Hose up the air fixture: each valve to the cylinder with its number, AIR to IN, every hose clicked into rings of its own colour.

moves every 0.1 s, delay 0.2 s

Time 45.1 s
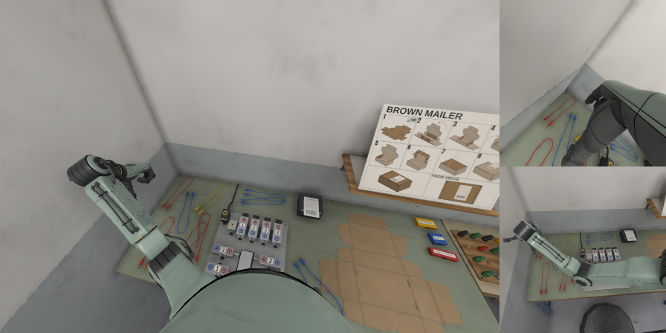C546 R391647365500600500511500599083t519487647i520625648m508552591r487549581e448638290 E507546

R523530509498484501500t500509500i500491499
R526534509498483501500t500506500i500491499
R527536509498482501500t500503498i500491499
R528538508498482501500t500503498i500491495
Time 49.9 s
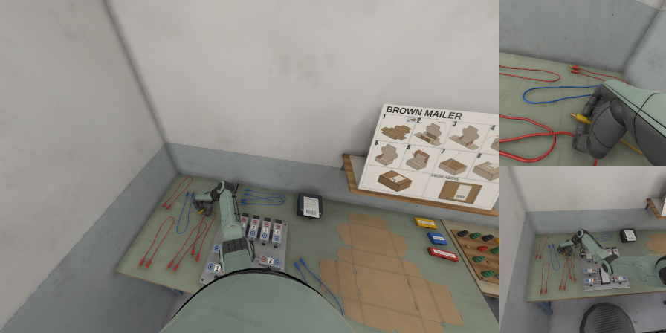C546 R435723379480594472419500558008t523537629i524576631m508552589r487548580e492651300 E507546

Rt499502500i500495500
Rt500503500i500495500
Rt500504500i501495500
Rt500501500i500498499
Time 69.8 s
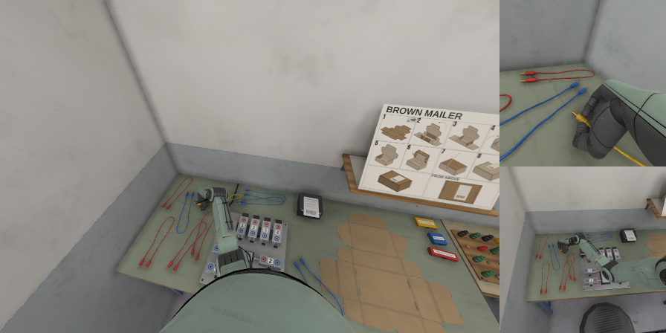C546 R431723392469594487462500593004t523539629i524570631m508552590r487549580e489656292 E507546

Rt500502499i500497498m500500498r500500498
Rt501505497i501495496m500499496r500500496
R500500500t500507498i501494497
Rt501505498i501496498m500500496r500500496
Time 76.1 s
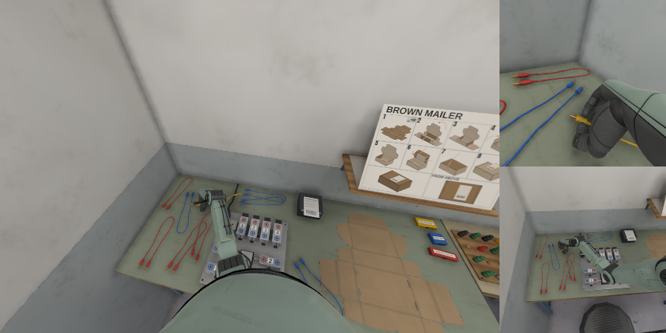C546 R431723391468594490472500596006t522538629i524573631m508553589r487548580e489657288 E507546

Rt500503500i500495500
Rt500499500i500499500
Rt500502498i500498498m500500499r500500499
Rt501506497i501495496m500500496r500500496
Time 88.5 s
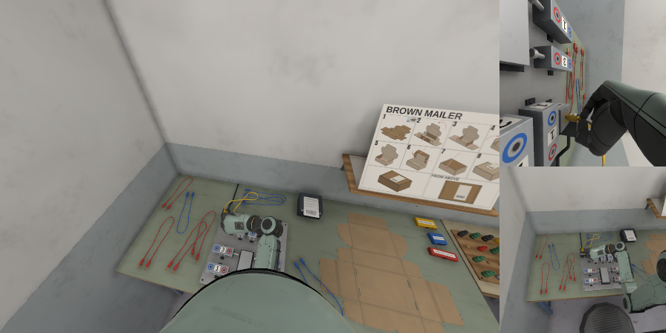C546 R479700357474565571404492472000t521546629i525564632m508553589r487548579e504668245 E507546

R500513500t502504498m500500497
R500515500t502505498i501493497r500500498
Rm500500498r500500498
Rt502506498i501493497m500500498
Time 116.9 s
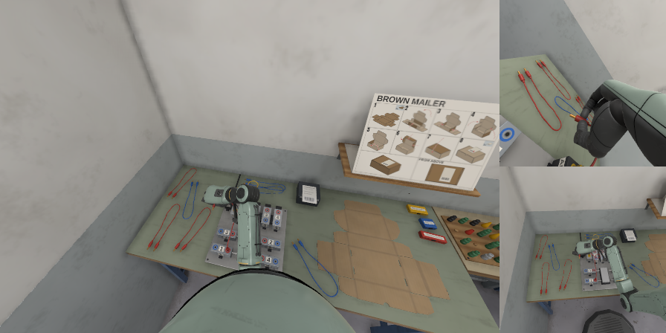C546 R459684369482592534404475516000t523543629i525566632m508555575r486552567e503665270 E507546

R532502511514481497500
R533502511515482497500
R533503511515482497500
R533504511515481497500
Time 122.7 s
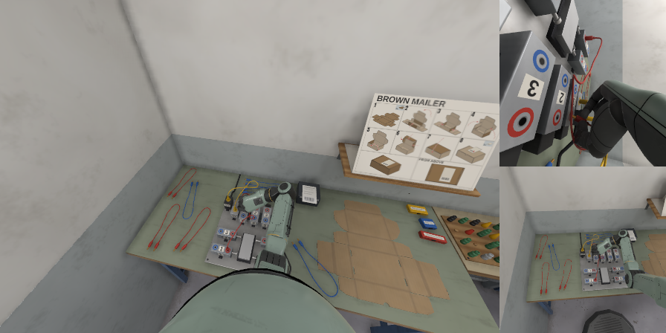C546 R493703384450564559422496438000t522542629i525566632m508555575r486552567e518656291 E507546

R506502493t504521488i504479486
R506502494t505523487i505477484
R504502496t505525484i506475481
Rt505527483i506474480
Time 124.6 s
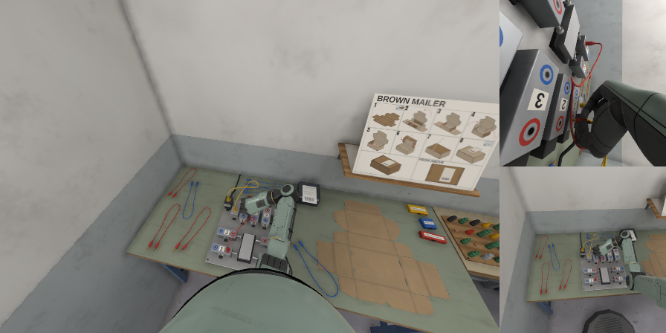C546 R496703381450563559422496438000t520543629i524567633m508554575r486552567e519657289 E507546

R501505500
R501504499
R501504499
hold
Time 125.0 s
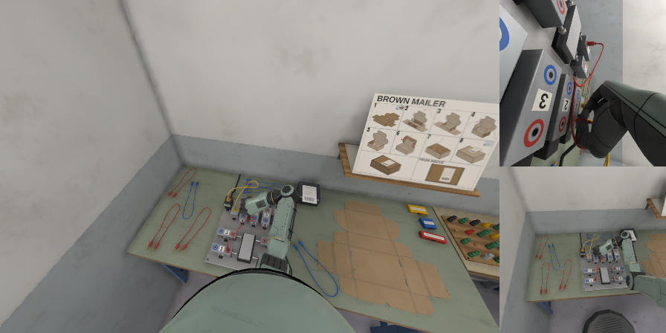C546 R496704381450563559422496438000t520543629i524567633m508554575r486552567e519657289 E507546

hold
hold
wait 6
R500501500t506525485i506475481m500500501r500500501
R500500500t504514492i503486489m500499505r500498505
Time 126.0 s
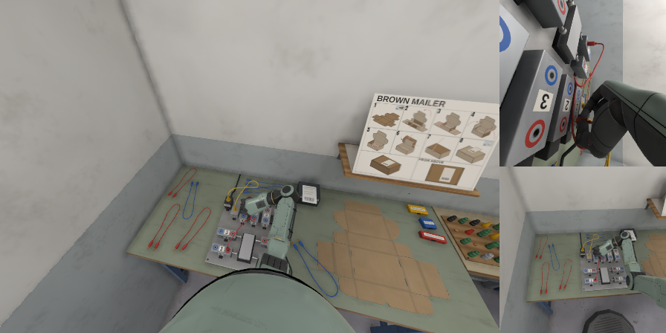C546 R496705381450563559422496438000t520543629i524567633m508554575r486552567e519657289 E507546

R500499500t503501498i500501496m500501509r500497508
R500499500t502495499i499508497m500499511r500499507
R499494501t502494500i499509498m500499509r500499507
R499488503i499507500m500500503r500499506
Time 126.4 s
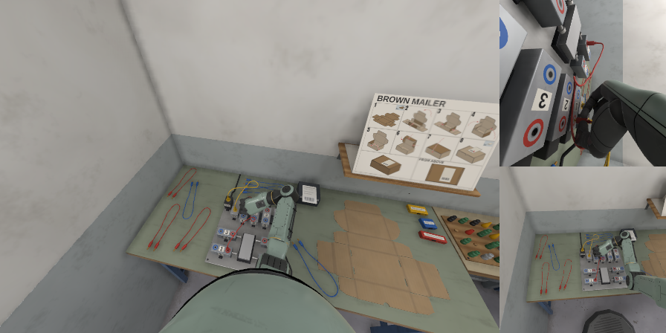C546 R495704381450564559422496438000t521542629i525568631m508554583r486549573e519657288 E507546

R498486504i499502500m500500502r500499504
R498487504
Rt499500500
R500498501i500499501
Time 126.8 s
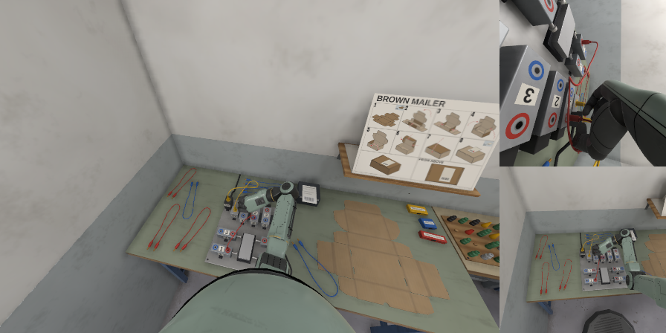C546 R495700382450564559422496438008t523537629i524576630m508553589r487548580e519657289 E507546

hold
Ri500499500
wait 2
Rt500502500i500497500
R500501500t500504500i500495500
Ri501495500
R500501500t500503500i501495500
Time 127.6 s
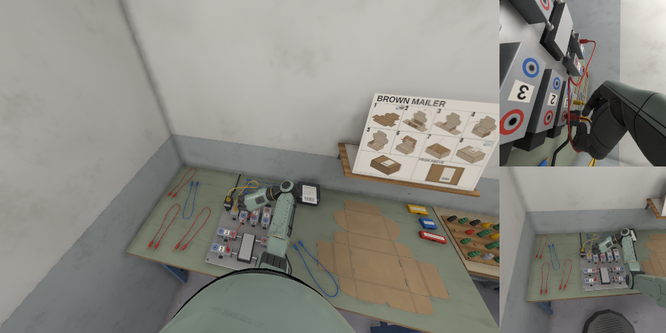C546 R495699383450564559422496438005t522538629i524573631m508552590r487548580e519657290 E507546

R500501500t500503500i501495500
R500502500t500503500i500495500
Rt500504500i500495500
R500502500t500504500i501495500
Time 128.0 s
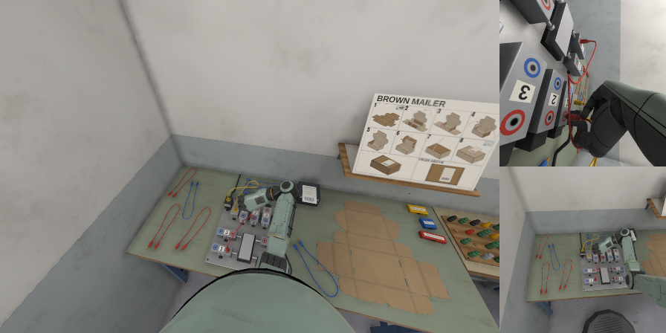C546 R495699383450564559422496438000t522543629i525567631m508552590r487548580e519657290 E507546

R500504500t500504500i501495499
R500506500t500505499i500499499
R500508500t501505497i501495497m500500499r500500499
R499511501500500500500i501493496m500500497r500500498
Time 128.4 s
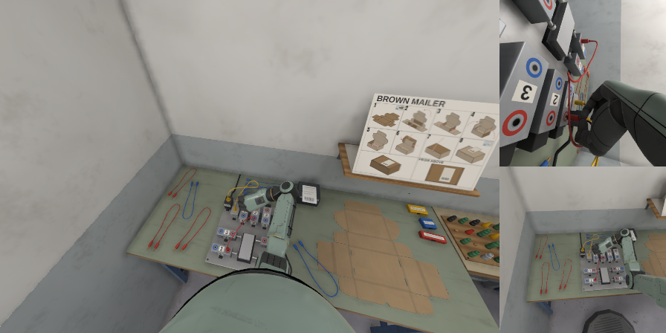C546 R495700383450564559422496438000t521545629i525564632m508552590r487548580e519657290 E507546

R499512501t502505497r500500497
R500512500m500500497r500500497
R500511499t504506499i502491496m500500497r500501497
Rt504506499
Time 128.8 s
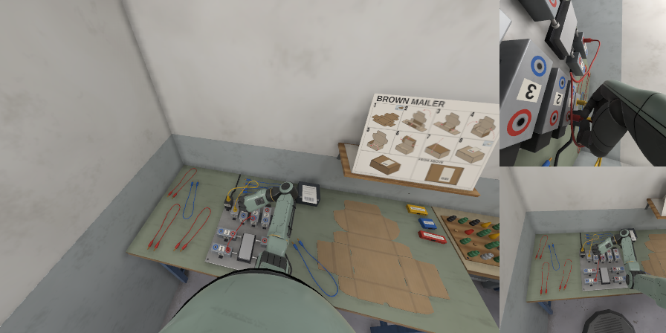C546 R494701384450563559422496438000t519547627i525565631m508552587r487548577e519656291 E507546

hold
Rt504507498i501489495m500500499r500500499
hold
R499504501t504502499i501495496m500500501r500500501
R499500501t504493502i500506498m500500503r500499503
R499500501t503488502i498514499r500499505
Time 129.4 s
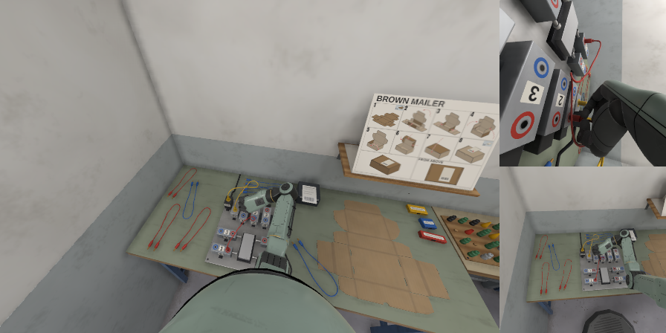C546 R494702383450563559422496438000t519547627i525565632m508553584r486549574e519656291 E507546

R499500500t502487502i498514500m500500503
R499497499t501490501m500500503
R500494499t501493500
R503488498t500496500
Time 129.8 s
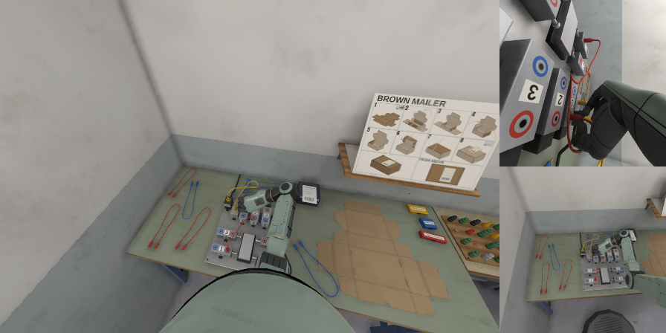C546 R494702383450564559422496438009t522536629i523577630m508552587r487548579e518657289 E507546

R506482495i500499500
R508474490
R506469485499501499500t499499501
R491472483494506498500t499500501
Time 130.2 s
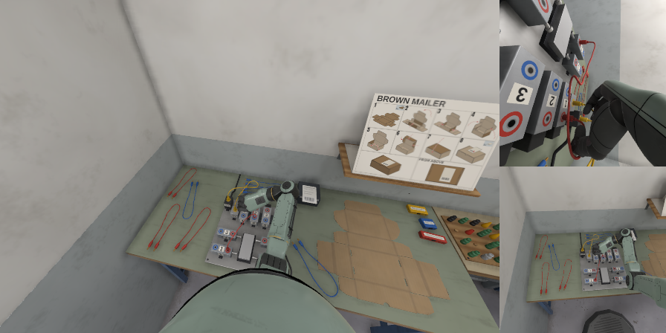C546 R495697381450564559422496438016t523531628i523580630m508552589r487548580e519657288 E507546

R472479484489511497500
R459488484487513497500t500502499
R455493484486514497500t500502499
R455496482485515497500
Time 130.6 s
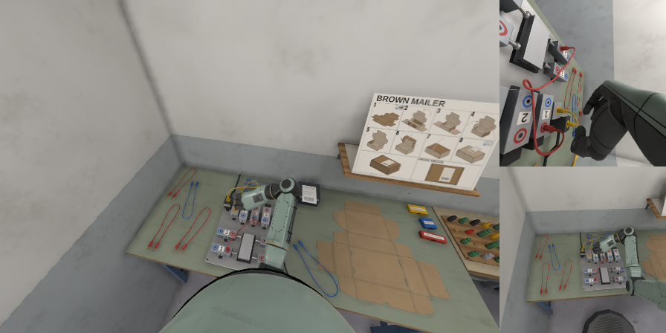C546 R493686376456568558418494444016t522531629i523579630m508552589r487548580e515661282 E507546

R455498481486516498500t500501500
R455500480486516498500
R455502480486516498500
R456503480486517499500
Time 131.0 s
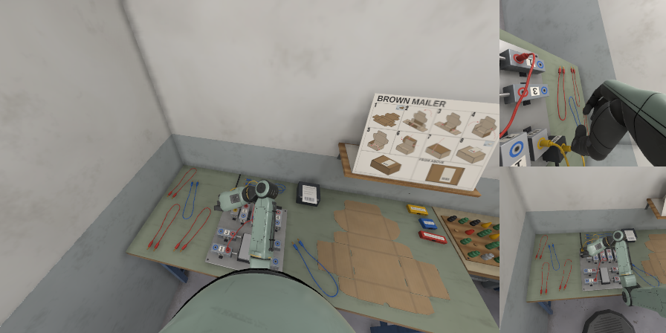C546 R472684366475584548405489469014t522533629i523579630m508552589r487548580e507664272 E507546

R457505479486517500500
R459508477486517500500
R461512476486517500500
R464517475487518500500
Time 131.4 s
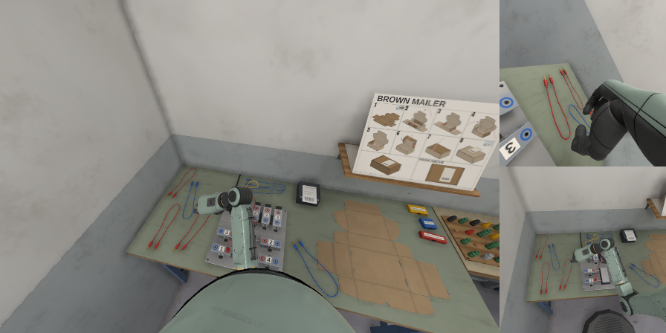C546 R453685357489594533401489497014t522533629i523579630m508552589r487548580e501666265 E507546

R468522474487518500500
R472527473487518501500
R475529474487518501500
R480527476489515501500
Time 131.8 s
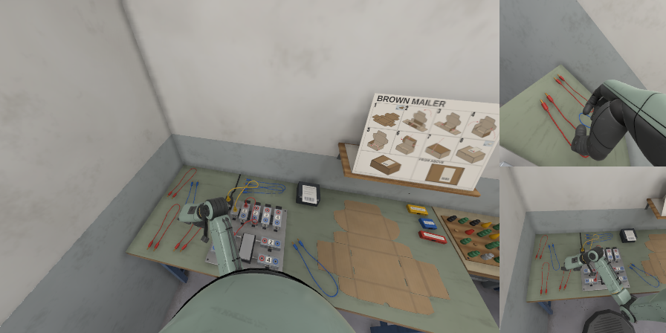C546 R438693345497599515404493527014t522533629i523579630m508552589r487548580e499667258 E507546

R484522480491513501500
R488517484493510501500
R491512489495506501500
R496507495498503501500
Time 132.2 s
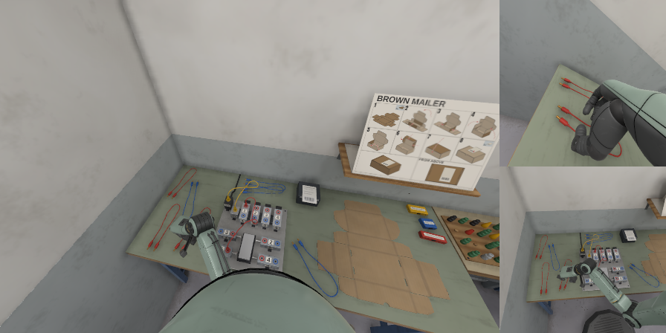C546 R428704334498600498414499550014t522533629i523579630m508552589r487548580e500668251 E507546

hold
hold
R500500500500500500500
hold
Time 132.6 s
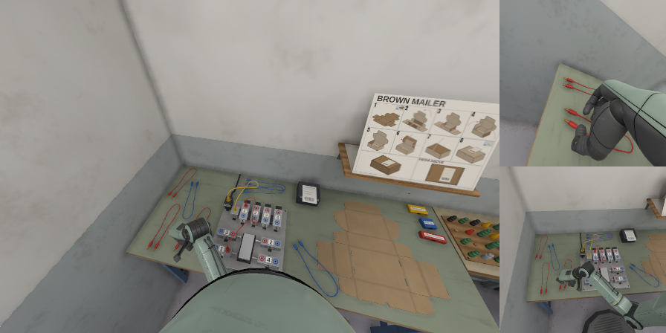C546 R426707330496600494417500555014t522533629i523579630m508552589r487548580e500668250 E507546

R499500499
R496503496497500502500
R492508491495500504500
R487513487492500505500
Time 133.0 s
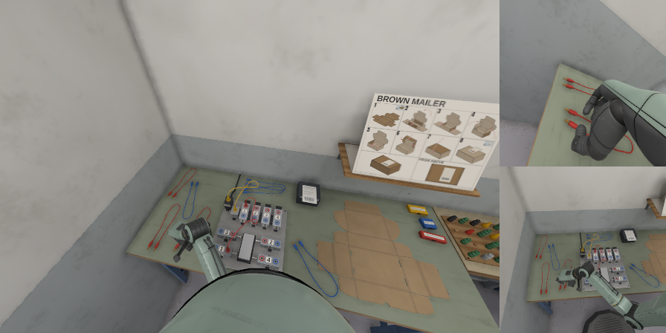C546 R425708330496600494417500555014t522533629i523579630m508552589r487548580e500668250 E507546

R483516483490499506500
R482515483490499507500
R484513484491500507500
R488510487493500505500
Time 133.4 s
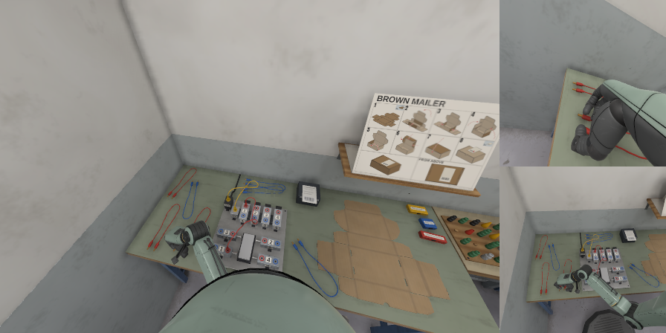C546 R419713323488597481416501555014t522533629i523579630m508552589r487548580e500668250 E507546

R492508491495500504500
R497510496
R500513500
R502511503
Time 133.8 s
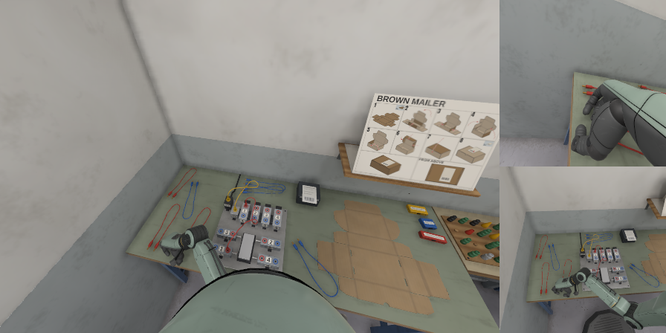C546 R414717318482594472416500555014t522533629i523579630m508552589r487548580e500668250 E507546

R504508506
R505505508
R506503508
R508501512
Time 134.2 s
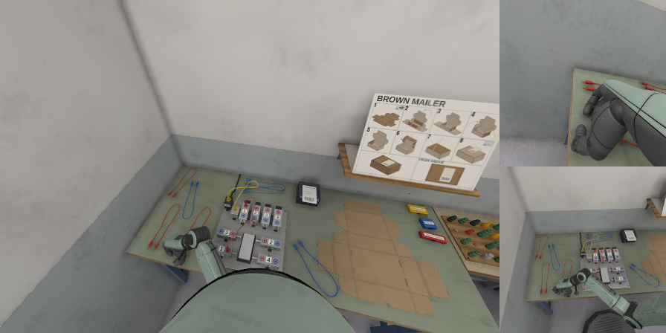C546 R415723319481594471416500555014t522533629i523579630m508552589r487548580e500668251 E507546

R510501515
R510501517
R511500516
R511500516
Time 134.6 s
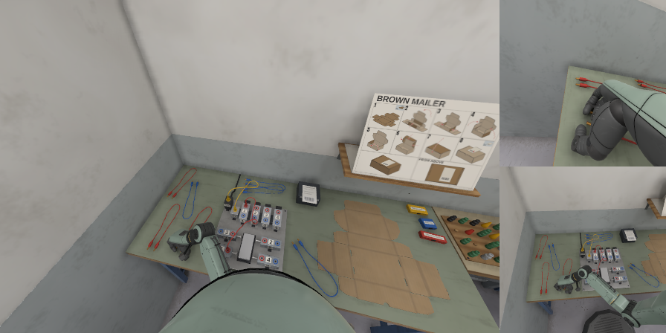C546 R418723324481594472416500555014t522533629i523579630m508552589r486548580e499668253 E507546

R510500516
R507501511
R503501505
R501501501
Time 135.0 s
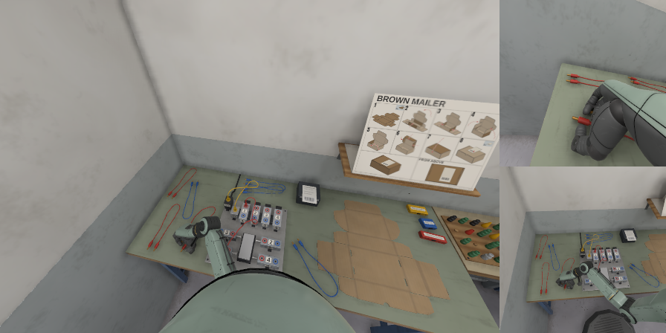C546 R423723332481594471416500555014t522533629i523579630m508552589r486548580e498667257 E507546

hold
Ri500501500m499500501
hold
hold
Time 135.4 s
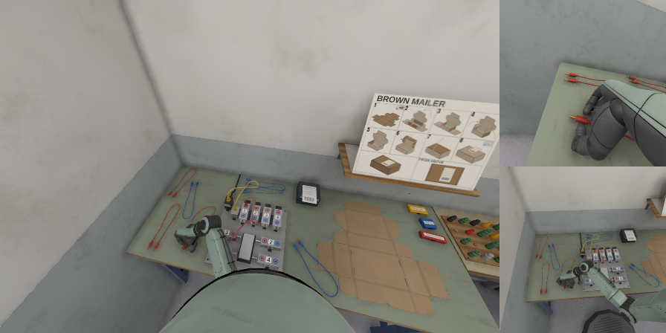C546 R424723333481594472416500555014t522533629i523579630m508552589r486548580e498667258 E507546

hold
Rt500503500i500498500
Rt500505500i500495500
hold
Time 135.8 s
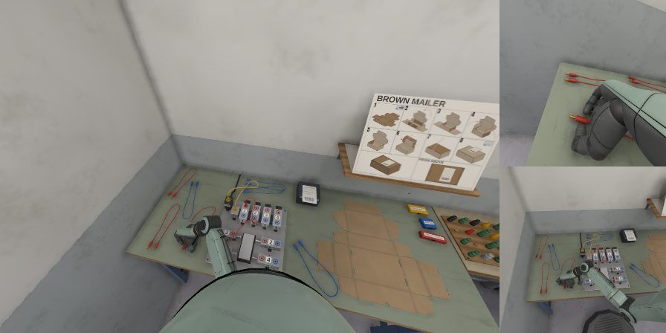C546 R423723333481594472416500555014t522533629i523580630m507552590r486548580e498667258 E507546

Ri501495500
Ri501495500
Rt500501500i501495500
Rt500502500i500495500
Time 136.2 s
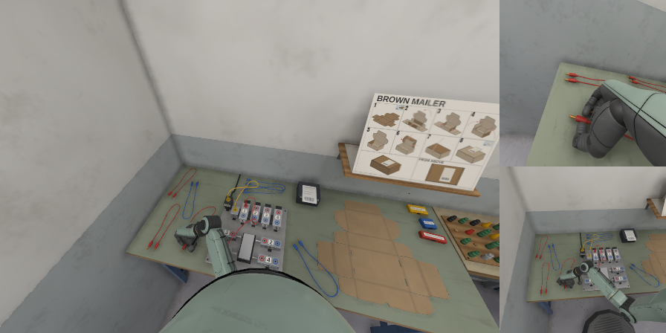C546 R423723333481594471416500555006t523538629i524574631m507552590r486548580e498667258 E507546

Rt500502500i500495500
Rt499503500i500495500
Rt499500500i500500499
Rt500502499i500498498m500500499
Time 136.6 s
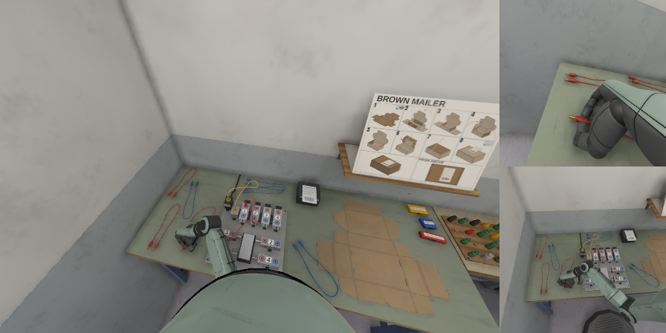C546 R423723333481594471416500555002t523540629i524569631m507552590r486548580e498667258 E507546

Rt501504498i501495497m501500496r500500497
Rt501507497i501493497r500500496
Rm500500496
Rt501505498i501495498m500500496r500500497
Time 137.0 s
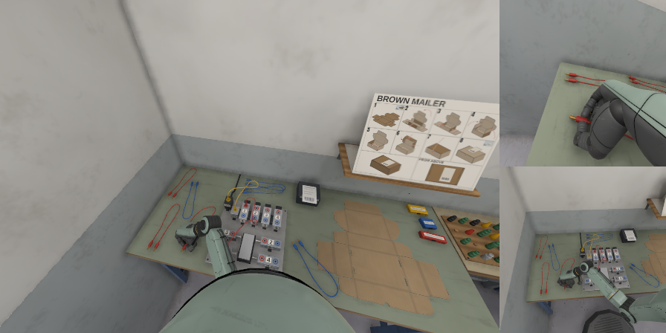C546 R423723333481594471416500555000t522541628i525567630m508552587r486548578e498667258 E507546

Rm500500496r500500497
Rm500500496r500500497
Rm500500496r500501497
Rm500500496r500501497
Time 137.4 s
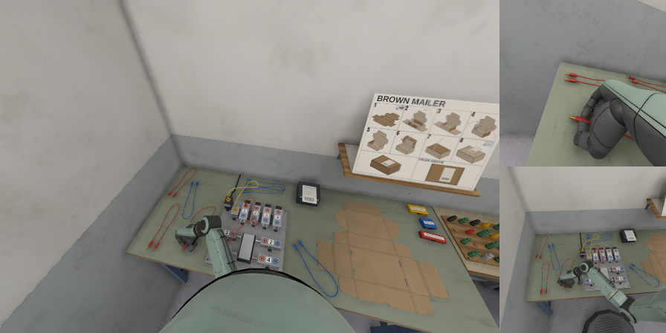C546 R423723333481594472416500555000t522541628i525567630m508553582r487548574e498667258 E507546

hold
Rm500501497r500501497
hold
hold
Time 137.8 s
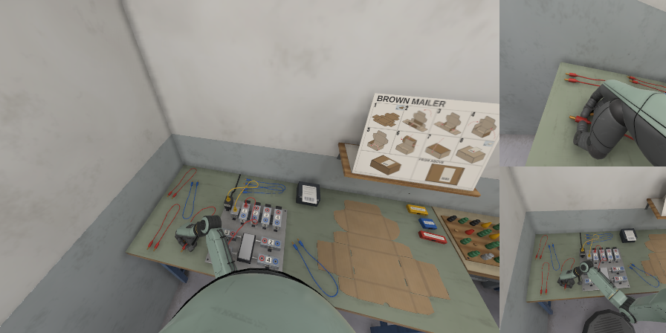C546 R423723333481594471416500555000t523541628i525567630m508553578r486549570e498667258 E507546

Rr500502499
hold
R500498500
R500490500
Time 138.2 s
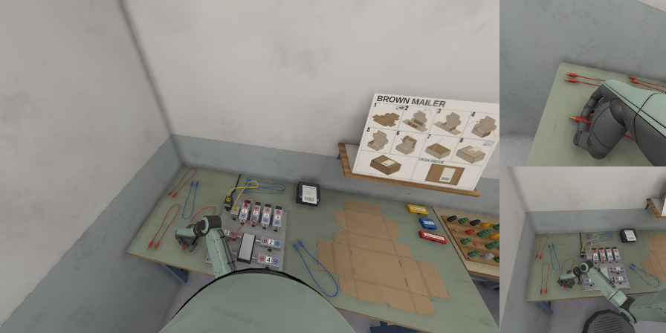C546 R423723333481594471416500555000t523541628i525567630m508554576r486551568e498667258 E507546

R501480501t500504499i500497499
R505470503503497499500t500503499
R511462505507495499500m500500501r500499501
R517458506510492498500t501505498i501496498
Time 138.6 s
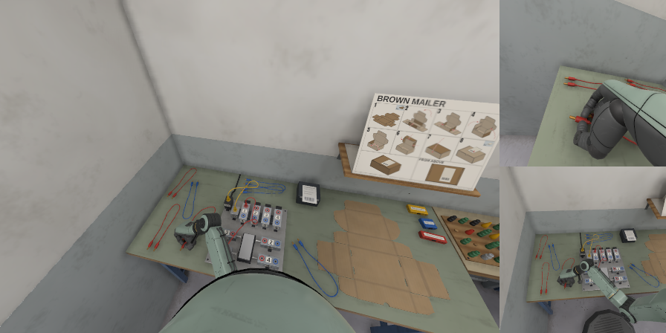C546 R424717333482594472416500554000t522541628i525567631m508554576r486552568e498667258 E507546

R523457507513490497500i501495498m500501500
R528458507515490497500t501506497i501495497m500500499r500501499
R533462506515489497500t501507497i501494497m500500499
R539470504515489497500i501493497
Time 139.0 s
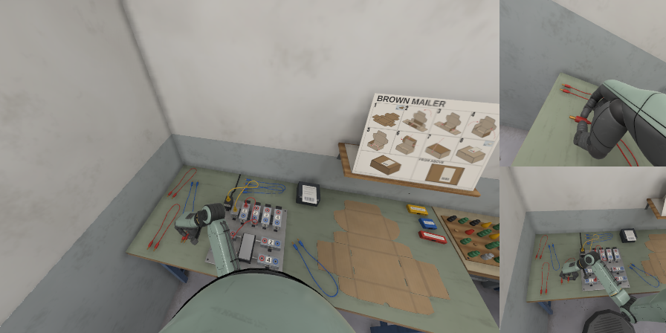C546 R433699337487598488410493543000t522541628i525567631m508554577r486551568e499667258 E507546

R544477503516490497500
R548484501516490497500t501508497i501492497
R550490500516490497500
R551495499515491497500
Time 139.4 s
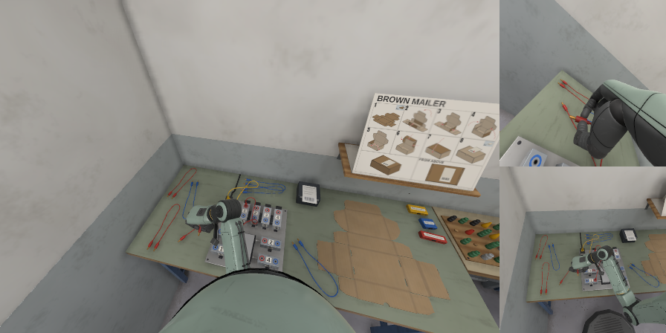C546 R451686339491599511404488526000t522541628i525567631m508554576r486552567e502668254 E507546

R552497498515492496500
R552499498516492496500
R551501497516492496500
R551503496516493496500
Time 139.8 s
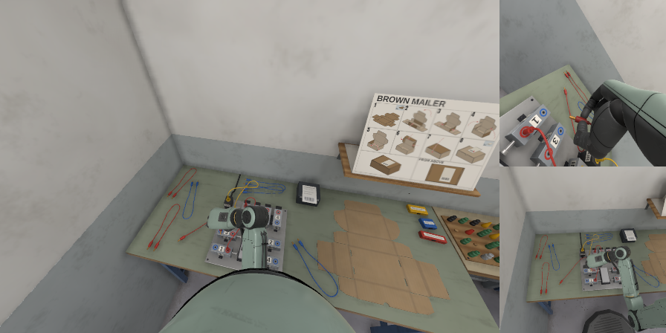C546 R473683340491594534401487510000t522541629i525566631m508554576r486552567e504668246 E507546

R550503496515493496500
R549505496515494496500
R549508496516494495500
R549512496516494495500
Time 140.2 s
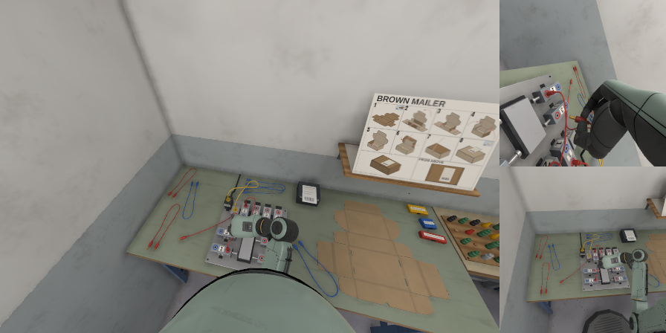C546 R495683339490583554401491496000t522541629i525566631m508554576r486552567e502668240 E507546

R548517495515495496500
R534525497511497497500
R517532499506499498500
R506530499
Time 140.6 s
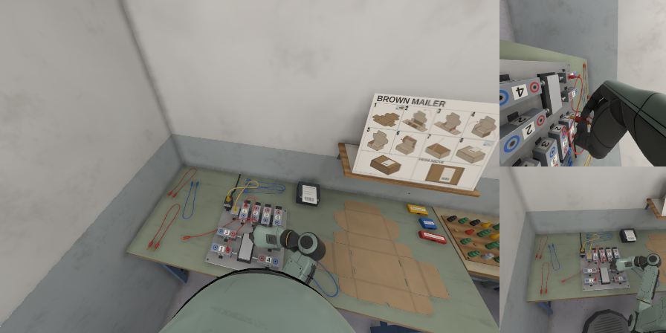C546 R516689338488569572401498486000t522541629i525566631m508554576r486552567e500668240 E507546

R500522499
R499512499i501494496
Rt502507497i501495497
Rt501505498i500497498
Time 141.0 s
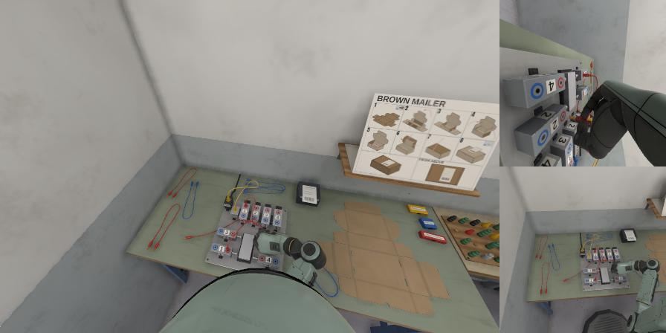C546 R518699337488566574401499485000t522541629i525566631m508554576r486552567e499668239 E507546

Rt501504498m500500501r500499501
R500500501
R500503504499500504500m500500502r500499501
R501505507498500509500
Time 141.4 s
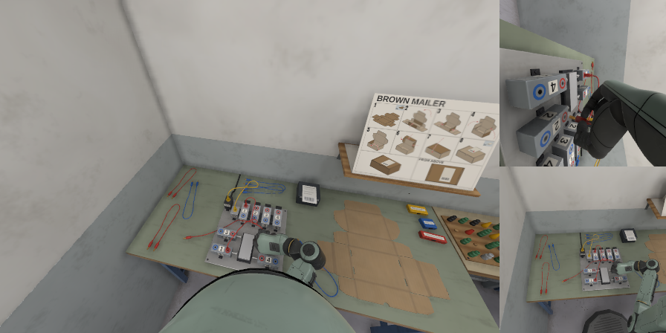C546 R518700337489567574401500485000t523541629i524567631m508554576r486551568e499668239 E507546

R501506506499500508500
R501506502
R500506500
R499505499
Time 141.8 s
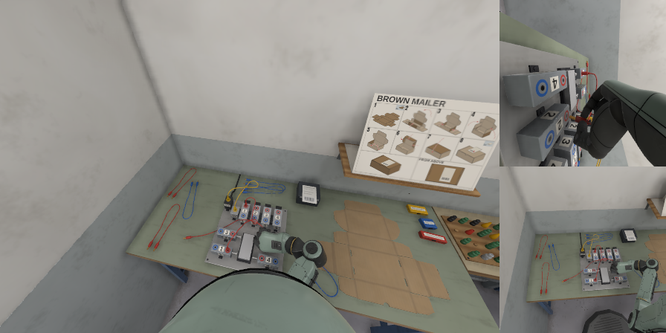C546 R518702339483566573402490485000t523541629i524567631m508554578r487551568e501668242 E507546

R499503500
R499502502
R500502501
R500502498
